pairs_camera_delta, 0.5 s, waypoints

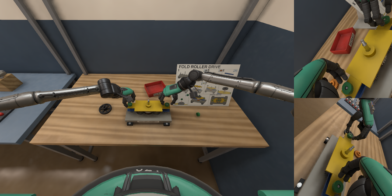R 125 29 597, 2 67 74, -99 -10 11, 36, tips 15 21 124, 24 72 126, 6 72 125, -10 41 65, -21 39 59. L -107 30 598, -2 67 74, -49 64 -59, 35, tips 15 -22 124, 24 -72 125, 6 -72 125, -10 -40 64, -22 -40 59. Base. Head 0 47. Camera 605, 0 -66 -75

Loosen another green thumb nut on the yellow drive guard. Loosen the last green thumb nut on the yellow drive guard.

R: position x=-1 y=+1 z=-1 rotation rx=+0.5 ry=+27.9 rz=+31.7 grip=+1 thumb thumb_x=+0 thumb_y=+0 thumb_z=+0 index index_x=+0 index_y=+0 index_z=+0 middle middle_x=+0 middle_y=+0 middle_z=+0 ring ring_x=+0 ring_y=+0 ring_z=+1 little little_x=+0 little_y=+0 little_z=+1 | L: position x=+0 y=-2 z=+1 rotation rx=-0.3 ry=+28.6 rz=+30.8 thumb thumb_x=+0 thumb_y=+0 thumb_z=+0 index index_x=+0 index_y=+1 index_z=+0 middle middle_x=+0 middle_y=+1 middle_z=+0 ring ring_x=+0 ring_y=+0 ring_z=+2 little little_x=+1 little_y=+0 little_z=+1 | base forward=+0 left=+0 turn_left=+0.0 | head pan=+0.0 tilt=-0.1
